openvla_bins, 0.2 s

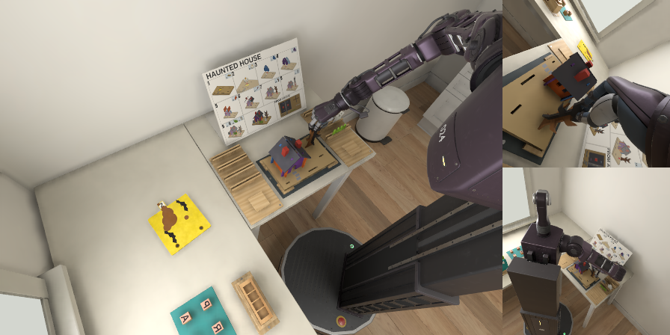R 239 -153 1005, -25 35 90, -85 36 -38, 5, tips 13 28 105, 20 44 106, 6 47 105, -8 36 47, -18 35 43. Base. Camera 921, 3 -51 -86

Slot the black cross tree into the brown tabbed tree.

129 125 122 125 131 125 100 128 122 128 127 136 127 127 135 128 128 127 132 128 127 131 128 128 128
